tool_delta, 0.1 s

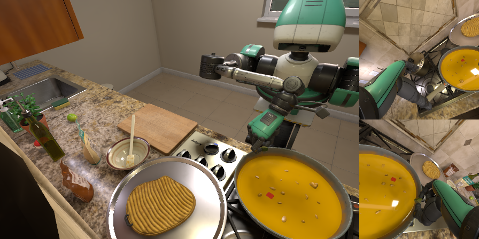R 231 499 434, -1 100 1, -85 0 -52, 6, tips 18 32 106, 18 60 108, 6 45 63, -10 43 56, -22 42 51. L 481 260 276, 0 100 0, 61 0 79, 96, tips 15 12 123, 21 -106 124, 4 -106 125, -13 -107 122, -28 -104 102. Camera 644, -5 62 78, 100 8 0

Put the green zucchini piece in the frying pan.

R549485517499501499494t499503498i501493497m500500500r500500500l501499501 L500500500500500500500
